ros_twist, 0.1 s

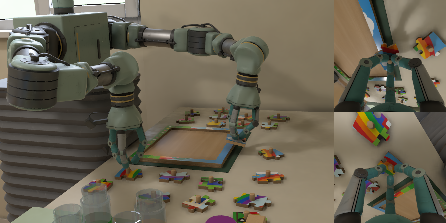R 320 -232 42, 0 1 -100, -25 97 0, 22, tips 0 -19 147, 17 9 146, -17 10 146. L 565 1 55, -17 -1 -99, 95 27 -16, 7, tips 0 10 146, 10 -6 146, -11 -6 146. Base. Camera 805 -1208 439, -34 91 -24, 94 34 -5

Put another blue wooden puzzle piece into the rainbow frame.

right_twist: {linear: {x: 0.000, y: 0.000, z: 0.000}, angular: {x: 0.00, y: 0.00, z: 0.00}}
right_gripper: {position: 0.023}
right_thumb: {thumb_x: 0.000, thumb_y: 0.000, thumb_z: 0.000}
right_index: {index_x: 0.000, index_y: 0.000, index_z: 0.000}
right_middle: {middle_x: 0.000, middle_y: 0.000, middle_z: 0.000}
left_twist: {linear: {x: -0.077, y: -0.089, z: 0.002}, angular: {x: 0.20, y: -0.10, z: 1.46}}
left_gripper: {position: 0.000}
left_thumb: {thumb_x: 0.000, thumb_y: 0.000, thumb_z: 0.000}
left_index: {index_x: 0.000, index_y: 0.000, index_z: 0.000}
left_middle: {middle_x: 0.000, middle_y: 0.000, middle_z: 0.000}
cmd_vel: {linear: {x: 0.000, y: 0.000}, angular: {z: 0.00}}
